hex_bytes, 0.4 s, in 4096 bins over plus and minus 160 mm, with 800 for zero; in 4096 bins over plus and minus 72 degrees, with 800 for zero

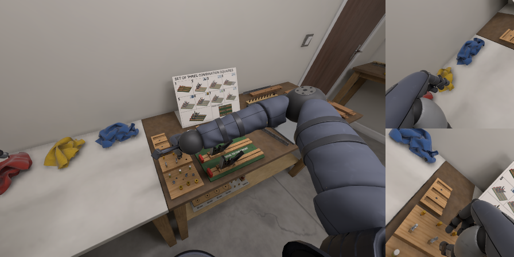R -66 491 371, -2 100 6, -42 -6 90, 7, tips 15 31 124, 15 62 125, 6 44 74, -10 40 66, -21 39 59. L -436 264 141, 0 100 0, 24 0 -97, 96, tips 15 12 123, 21 -106 124, 4 -106 125, -13 -107 122, -28 -104 102. Base. Camera 570, 0 68 74, 100 0 0

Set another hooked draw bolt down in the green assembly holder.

83A80084E800800800EB6800800800800800800800800800800800800800800800800800800800800800000800800800800800800800800800800800800800800800800800800
